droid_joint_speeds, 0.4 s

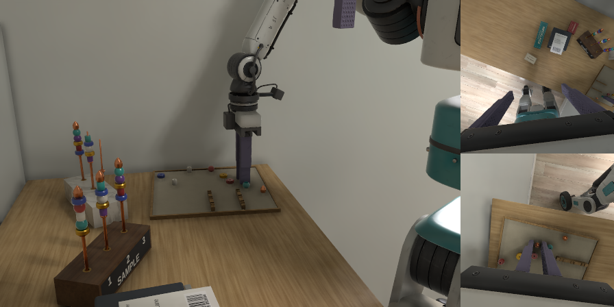R joints 38 126 -100 117 -80 31 11, 86 -569 21, 0 0 -100, 48 88 0, 21. L joints 130 2 -92 77 -50 98 -103, 370 -51 403, 0 0 -100, 0 -100 0, 128. Torso joints 383. Base. Camera 770 158 416, -63 -71 -32, -75 66 0

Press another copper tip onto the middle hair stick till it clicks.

[0.00, -0.01, 0.00, 0.00, -0.01, -0.01, 0.01, 1.00, 0.00, 0.00, 0.00, 0.00, 0.00, 0.00, 0.00, 0.00, 0.000, 0.000, 0.000, 0.000]
